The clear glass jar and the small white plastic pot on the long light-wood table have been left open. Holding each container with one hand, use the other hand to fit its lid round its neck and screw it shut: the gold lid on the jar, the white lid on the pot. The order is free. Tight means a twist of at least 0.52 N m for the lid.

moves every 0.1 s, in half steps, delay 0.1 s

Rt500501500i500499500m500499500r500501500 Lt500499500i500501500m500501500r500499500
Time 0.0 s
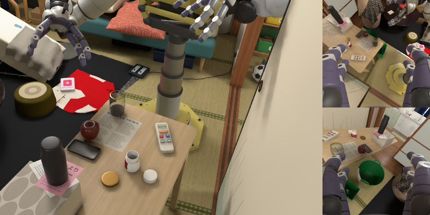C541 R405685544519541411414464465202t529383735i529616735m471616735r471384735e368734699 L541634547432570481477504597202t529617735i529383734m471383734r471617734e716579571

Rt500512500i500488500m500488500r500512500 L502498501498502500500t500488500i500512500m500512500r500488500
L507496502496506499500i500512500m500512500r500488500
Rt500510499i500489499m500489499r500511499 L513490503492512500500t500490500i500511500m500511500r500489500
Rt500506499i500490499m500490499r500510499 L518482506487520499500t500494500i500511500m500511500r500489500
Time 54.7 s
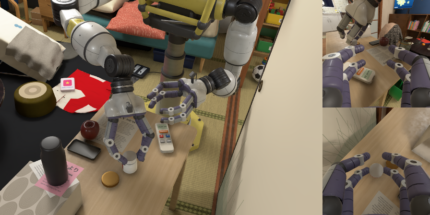C541 R492723438519576438405500470038t530468734i529532734m471536735r471464735e406653584 L517720506416517449448500585080t530553734i529447734m471448734r471553734e631773636

Rt500484500i500516500m500478489r500523488
Rm500480490r500521489
Ri500508500m500483491r500519490 L500500500
Rm500485493r500517492
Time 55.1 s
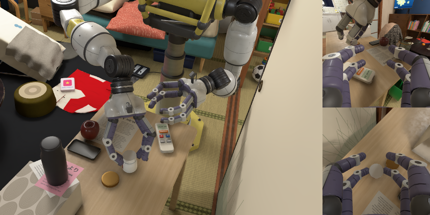C541 R492723438519576439405500470068t530453734i529546734m471536732r471463732e406653584 L517720506416518449448500585080t530553734i529447734m471448734r471553734e631773636

Rm500487495r500515494
Rm500489497r500512496
Rm500491498r500510497
Rm500493499r500508498
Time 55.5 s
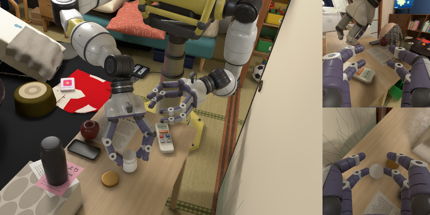C541 R492723438519576438405500470070t530452734i529548734m471537731r471463731e406653584 L517720506416517449448500585080t530553734i529447734m471448734r471553734e631773636

Rm500495500r500506500
Rm500496500r500504500
Rm500498500r500502501
Rm500500501r500500501
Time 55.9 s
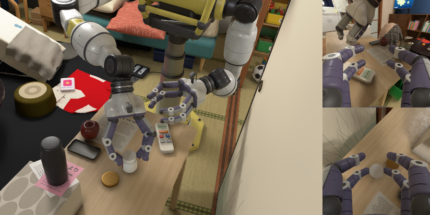C541 R492723438519576438405500470070t530452734i529548734m471538732r471463732e406653584 L517720506416518449448500585080t530553734i529447734m471448734r471553734e631773636

Rm500502501r500498501
Rm500503501r500497501
Rm500505501r500495501
Rm500507501r500493501
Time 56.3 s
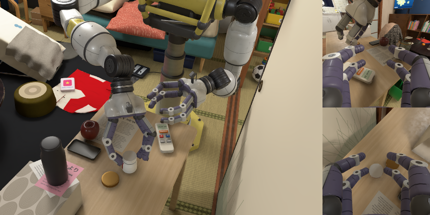C541 R492723438519576438405500470070t530452734i529548734m471540733r471460733e406653584 L517720506416517449448500585080t530553734i529447734m471448734r471553734e631773636

Rm500507501r500493501
hold
hold
hold
hold
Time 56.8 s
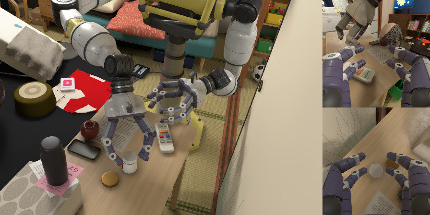C541 R492723438519576439405500470070t530452734i529548734m471548734r471453734e406653584 L517720506416517449448500585080t530553734i529447734m471448734r471553734e631773636

R500492500t500494500i500506500m500507500r500493500 Lt500502500i500498500m500497500r500502500
R500482500t500488500i500512500m500512500r500488500
R499466502r500489500 Lm500498500
R494456510500500498500
R486448526497498497500
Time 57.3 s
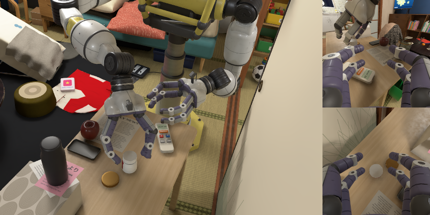C541 R492719438519576438405500470090t530442734i529557734m471557734r471443734e405651584 L517720506416517449448500585083t530554734i529446734m471445734r471554734e631773636

R477444547493494496500
R468446568490490494500
R460450585487488491500
R454456594487488489500e385500583
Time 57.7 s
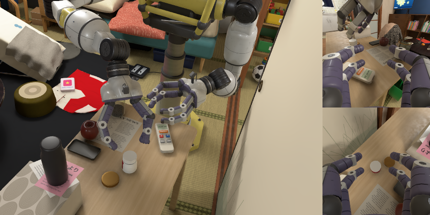C541 R488708447523573435406500467093t530440734i529559734m471559734r471441734e393647591 L517720506416517449448500585083t530554734i529446734m471445734r471554734e631773636

R455462598487488489500
R456472602489488488500 L497496488
R458482608489486488500 L492492475501498498500
R458492610487486489500 L482484453503496497500
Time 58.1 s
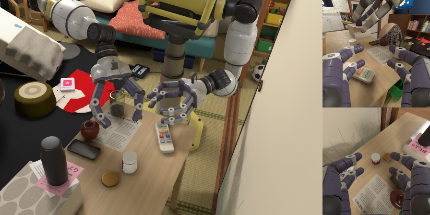C541 R480699466532563429408502461093t530440734i529559734m471559734r471441734e370649609 L517720506416517449448500585083t530555734i529446734m471445734r471554734e631773635

R461496611485486489500 L475478434505494495500
R461500613487488489500e420532622 L468470415504492493500
R461500613487488489500e426528629 L465466406504492493500
R461498611485488489500e433524633 L462466402504492493500
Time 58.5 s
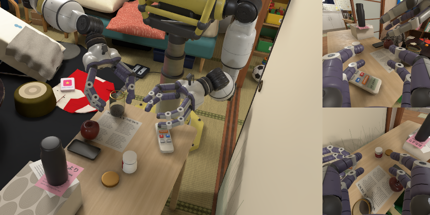C541 R472697489541553426411503454093t530440734i529559734m471559734r471441734e352656633 L513716493418521447446499584083t530555734i529446734m471445734r471554734e621774619

R461500611485486489500e444522634 L460472401506490490500
R462504609485486489500 L454478400506490490500
R462508609485488489500 L448482402506488490500
R466526602485488489500 L446490404504488493500
